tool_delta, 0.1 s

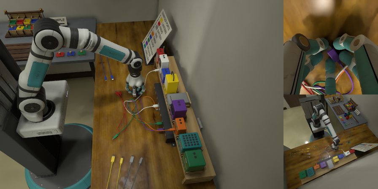R -29 890 739, 0 100 0, 49 -1 -87, 27, tips 0 -20 147, 19 -6 147, 14 18 147, -13 17 147, -21 -6 147. Base. Camera 906, 1 78 63, 100 -1 0

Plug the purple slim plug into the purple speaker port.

R500500500500500500495t500506500i494502500m499500500r501500500l506501500 B500500500
